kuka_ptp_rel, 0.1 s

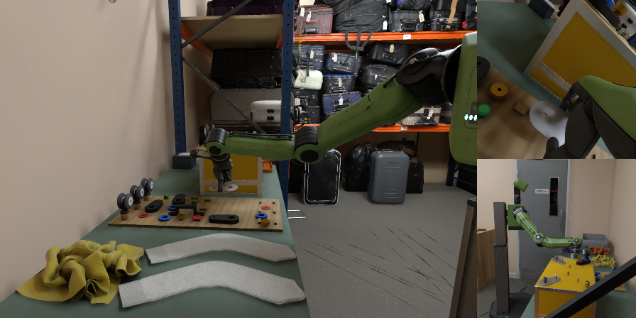R joints 32 47 55 -96 82, 428 -655 61, -7 1 -100, -38 -92 2, 30, tips 16 16 108, 16 77 108, 6 45 64, -10 42 56. Torso joints 710. Base. Camera 702 343 391, -31 -93 -20, -95 32 0

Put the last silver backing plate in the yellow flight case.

PTP_REL {A1 0.99, A2 -0.10, A3 1.06, A4 -1.67, A5 -1.69}
GRIP(14.5)
